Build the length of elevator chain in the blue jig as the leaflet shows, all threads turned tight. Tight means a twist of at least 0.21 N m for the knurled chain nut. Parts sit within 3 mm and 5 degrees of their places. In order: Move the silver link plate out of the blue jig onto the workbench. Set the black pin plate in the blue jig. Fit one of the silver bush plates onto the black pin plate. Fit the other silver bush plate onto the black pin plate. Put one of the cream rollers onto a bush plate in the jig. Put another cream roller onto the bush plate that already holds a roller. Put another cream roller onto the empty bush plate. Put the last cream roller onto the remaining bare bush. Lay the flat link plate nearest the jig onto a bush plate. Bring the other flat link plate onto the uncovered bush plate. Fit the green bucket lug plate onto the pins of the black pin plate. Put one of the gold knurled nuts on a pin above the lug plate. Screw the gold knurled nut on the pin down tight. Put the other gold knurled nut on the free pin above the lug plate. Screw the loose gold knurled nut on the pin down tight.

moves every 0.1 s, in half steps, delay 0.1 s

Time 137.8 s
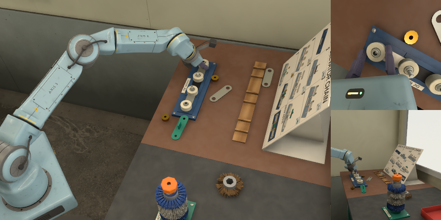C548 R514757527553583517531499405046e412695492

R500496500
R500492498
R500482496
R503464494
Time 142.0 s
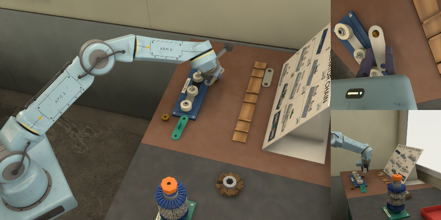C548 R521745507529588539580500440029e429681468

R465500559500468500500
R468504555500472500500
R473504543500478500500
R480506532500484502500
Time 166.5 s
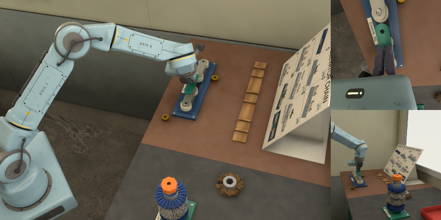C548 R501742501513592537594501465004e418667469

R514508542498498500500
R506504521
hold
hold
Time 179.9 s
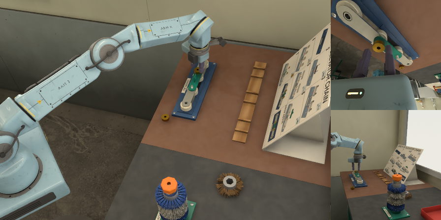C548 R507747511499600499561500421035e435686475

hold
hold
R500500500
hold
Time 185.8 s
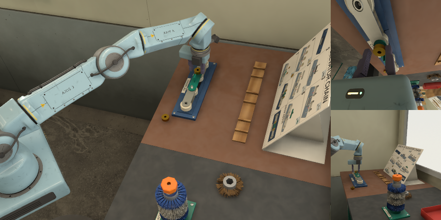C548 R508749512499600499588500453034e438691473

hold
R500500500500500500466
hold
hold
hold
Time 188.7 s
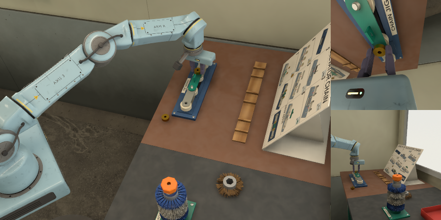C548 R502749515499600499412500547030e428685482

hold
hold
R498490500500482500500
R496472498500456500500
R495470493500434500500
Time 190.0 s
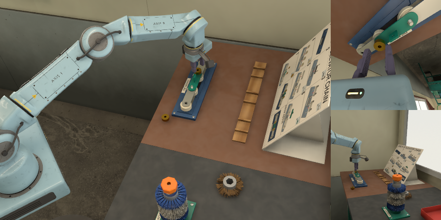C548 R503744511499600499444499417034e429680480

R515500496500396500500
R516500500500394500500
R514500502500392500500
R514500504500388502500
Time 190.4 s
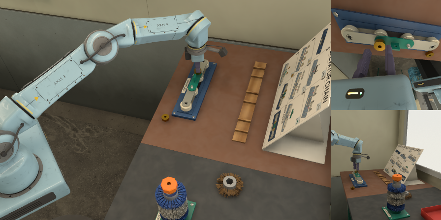C548 R506744510500600499520499402034e433683477

R513502507500388502500
R511512507500402500500
R505520509500426500500
R499522506500460500500
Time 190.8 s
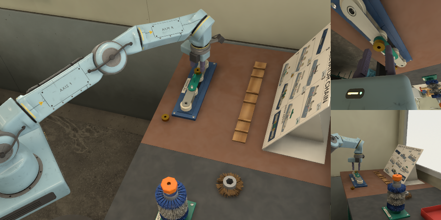C548 R508746512499600499583500444034e438691472

R500520502
hold
R500504500500500500500
R500500498
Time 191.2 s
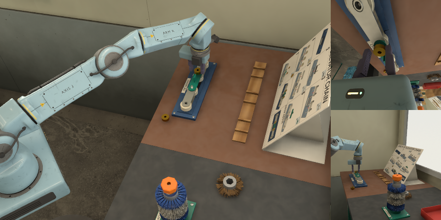C548 R508749512499600499589500454034e437692473

hold
hold
R500500500500500500466
hold
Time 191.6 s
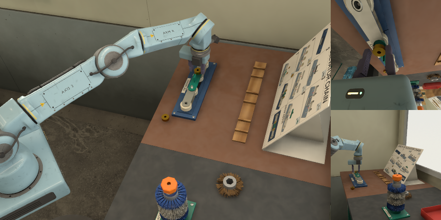C548 R508749512499600499589500454034e437691473

hold
hold
R500500500500510500500
R496502496500548500500
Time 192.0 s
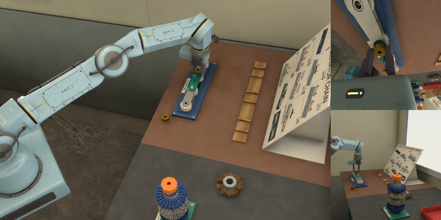C548 R508749512499600499589500454026e437691473

R493502493500586500500
R491502493500602500500
R490502495502604500500
R488502497502604500500
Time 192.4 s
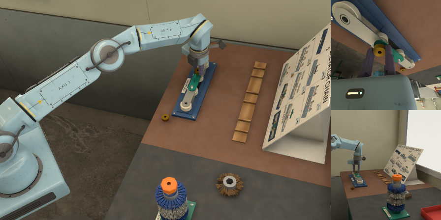C548 R506749511499600499544499410026e433686477

R488502499502604500500
R488502501502606500500
R488502503502604500500
R489502505500600500500
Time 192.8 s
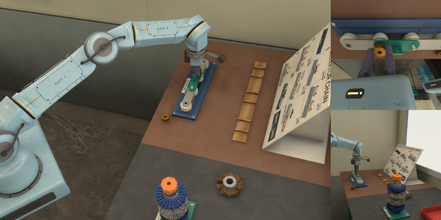C548 R504749510499600499467499405026e429683480

R491502507500600500500
R491502509500598500500
R493502509500594500500
R495502511500594500500
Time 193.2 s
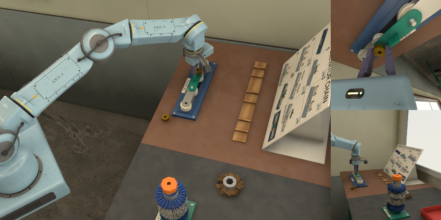C548 R502749512500600499412499453026e427683482

R497502512500594500500
R499502512502592500500
R503502512502592500500
R503502510500576500500
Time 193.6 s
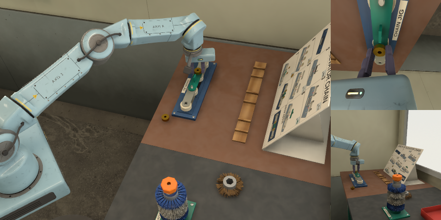C548 R501749514500600500401500513026e427684483

R503500506500542500500
hold
hold
hold
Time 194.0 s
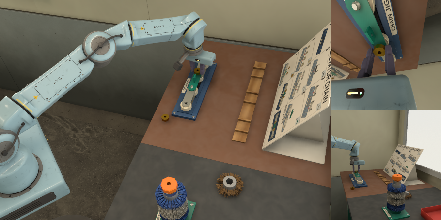C548 R502749515500600499411500546026e428686482

hold
R500500500500500500510
R500500500500500500508
hold
R500500500
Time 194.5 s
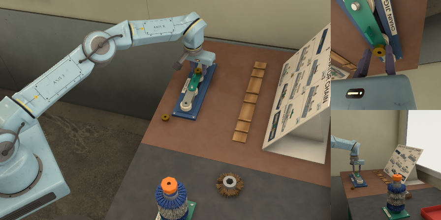C548 R502749515500600499412500547034e428686482

R500500500500496500500
R498484500500478500500
R494468497500452500500
R495470493500428500500
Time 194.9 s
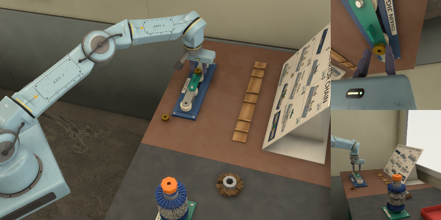C548 R501746515500600500405500530034e427683482

R497488488500416500500e498474496
R502500486500410500500e501478492
R504500486500406500500
R505500490500404500500
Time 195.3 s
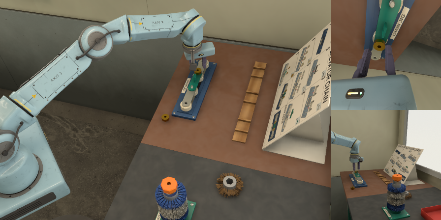C548 R501744512499600499407499464034e427679481

R507500491500402500500
R509500489500400500500
R511500491500400500500
R513500493500398500500
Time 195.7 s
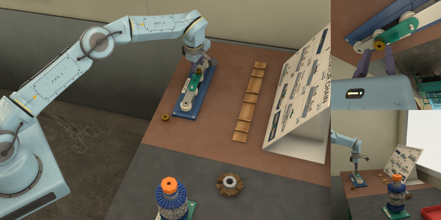C548 R503744510499600499447499415034e429679480

R514500498500394500500
R516500502500390500500
R516500502500390500500
R513500505500386502500
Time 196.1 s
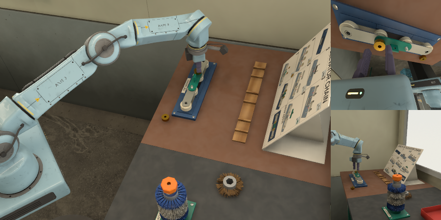C548 R506744510500600499534499406034e433683476

R511506507500390502500
R509516509500408500500
R503522508500432500500
R502522504500466500500
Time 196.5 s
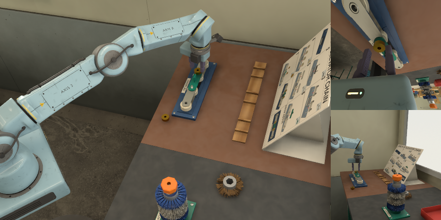C548 R508747512499600499587500450034e438691472

R500516500
hold
R498502502500500500500
hold
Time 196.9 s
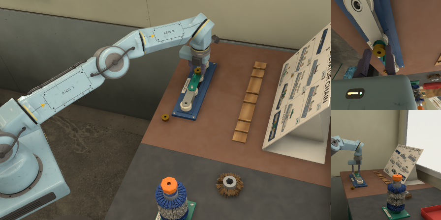C548 R508749512499600499589500454034e437691473

hold
R500500498500500500466
hold
hold
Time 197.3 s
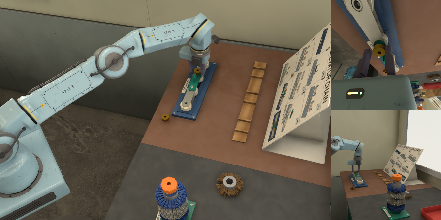C548 R508749512499600499589500454027e437691473

hold
hold
hold
R500500500500516500500
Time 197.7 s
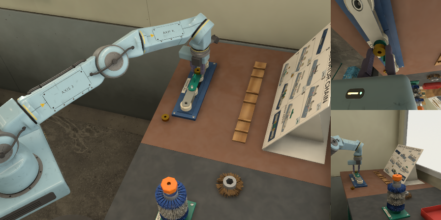C548 R508749512499600499589500454026e437691473

R496500496500556500500
R495500493500592500500
R491502493500602500500
R490502495502604500500
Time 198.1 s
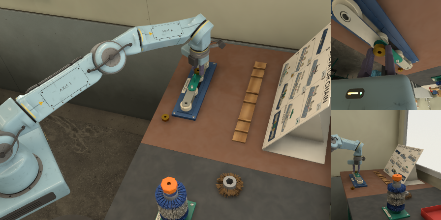C548 R507749511499600499558500418026e436688474

R490502497500604500500
R488502499500604500500
R488502501500606498500
R490502503500604498500
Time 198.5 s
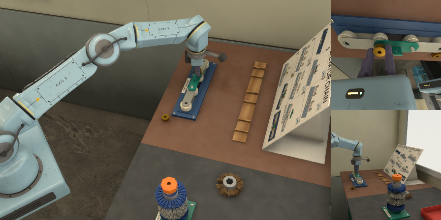C548 R504749511499600499473499404026e430683479

R491502505502600500500
R491502507502600500500
R493500507500598500500
R495500510500596500500
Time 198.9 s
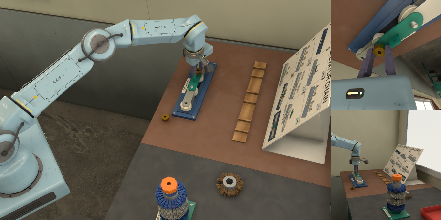C548 R502749512499600500420499440026e428682481

R497500510500594500500
R497500510500596500500
R499500510500594500500
R503500510500592500500
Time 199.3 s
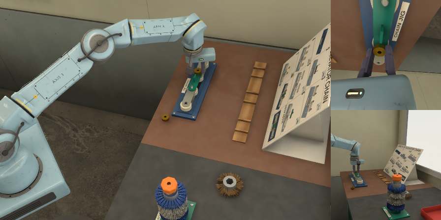C548 R501749514500600500400500507026e428684482

R503500508500570500500
R502500504500534500500
hold
hold
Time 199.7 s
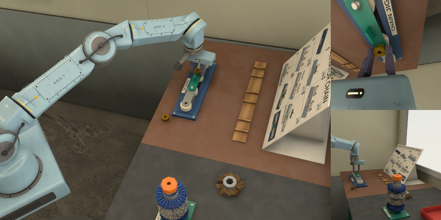C548 R502749515500600500411500546026e428686482

R500500500500500500510
R500500500500500500508
hold
hold
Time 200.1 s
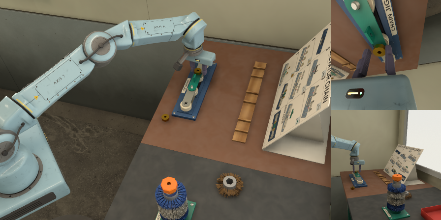C548 R502749515500600500411500546034e428686482

R500498500500496500500
R496482498500474500500
R494466495500446500500
R495472491500426500500
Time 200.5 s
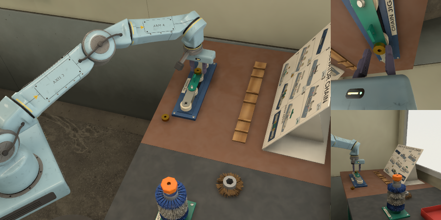C548 R501745515500600500404500527034e427683482

R499490488500414500500
R501500488500408500500
R503500488500404500500
R505500489500404500500
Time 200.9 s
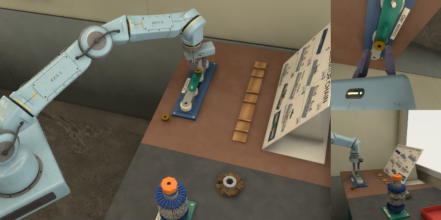C548 R501744512499600500408499460034e427680482

R509500489500402500500
R509500491500400500500
R511500493500400500500
R513500495500396500500
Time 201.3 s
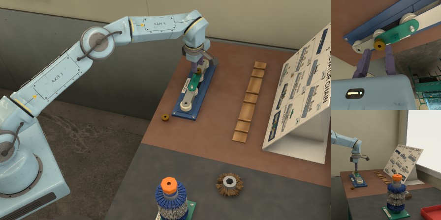C548 R503744510499600499452499413034e428680480

R514500498500394500500
R514500500500394500500
R514502504500390500500
R513502507500386500500
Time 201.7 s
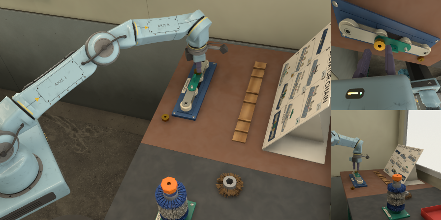C548 R506744510499600499529499404034e432682477

R513506509500394500500
R509516507500410502500
R506524505500438502500
R500524504500472500500
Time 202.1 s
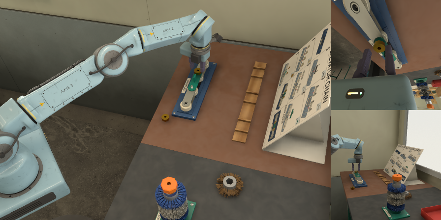C548 R508747512499600499586500448034e437690473

R496514504
R498506502500500500500
R500502498
hold
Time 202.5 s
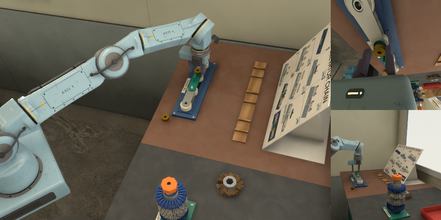C548 R508749512499600499589500454034e437692473

hold
hold
hold
R500500500500500500466
hold
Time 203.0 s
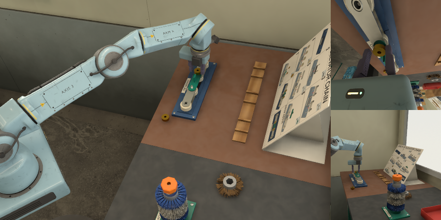C548 R508749512499600499589500454033e437692473

hold
hold
hold
hold
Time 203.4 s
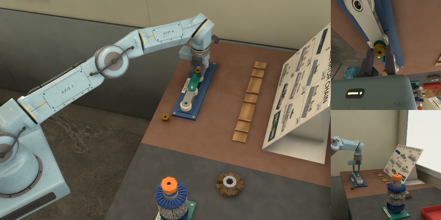C548 R508749512499600499589500454026e437692473

R498500498500526500500
R497502494500572500500
R493502491500604500500
R491502493500610500500
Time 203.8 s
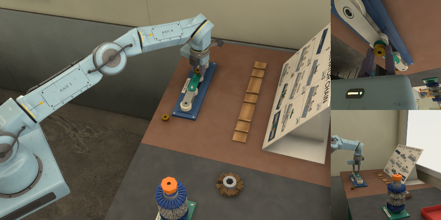C548 R507749511499600499559500419026e435688475

R489502495500608500500
R488502499500608500500
R488502501500606500500
R488502503502604500500
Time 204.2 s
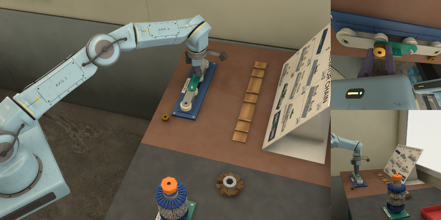C548 R505749510499600499491499400026e432685478

R489502505502600500500
R491502507500598500500
R491502509500596500500
R493502509500596500500
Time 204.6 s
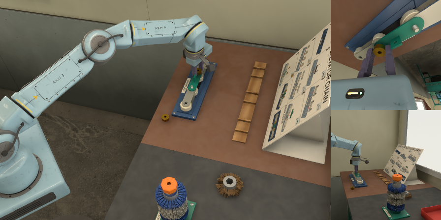C548 R502749511499600500425499433026e429683481

R497502512500594500500
R497502512500586500500
R499502508500552500500
R500502504500518500500
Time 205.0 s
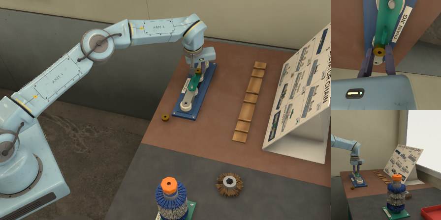C548 R502749513499600500400499493026e427684482

hold
hold
R500502502500498500510
R500502502500500500508
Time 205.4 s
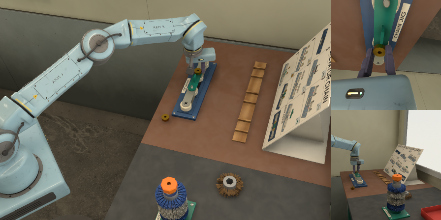C548 R501749514499600500400499496029e427684483

R502500500500500500500
hold
R500488496500486500500
R499470494500460500500
